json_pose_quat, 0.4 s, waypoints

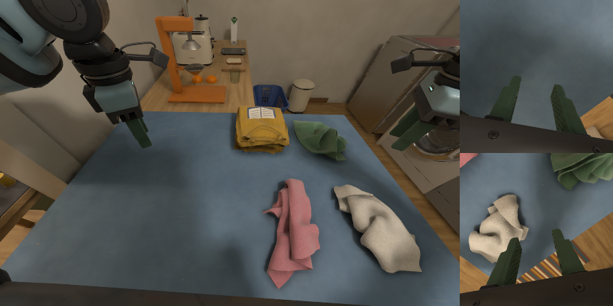R 496 -359 988, 0 0 -100, 89 -46 0, 41. L 466 206 998, 0 0 -100, -86 -51 0, 40. Base. Head 3 48. Camera 218 4 1225, 67 3 -74, 5 -100 0
{"right": {"position": [0.496, -0.359, 0.988], "rotation": [0.001, -0.855, -0.519, -0.001], "gripper": 0.041}, "left": {"position": [0.466, 0.206, 0.998], "rotation": [0.000, 0.868, -0.496, 0.003], "gripper": 0.040}, "base": [0.000, 0.000, 0.000], "head": [0.052, 0.838]}

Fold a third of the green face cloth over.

{"right": {"position": [0.528, -0.363, 0.953], "rotation": [0.003, -0.703, -0.711, 0.001], "gripper": 0.038}, "left": {"position": [0.466, 0.206, 0.997]}}
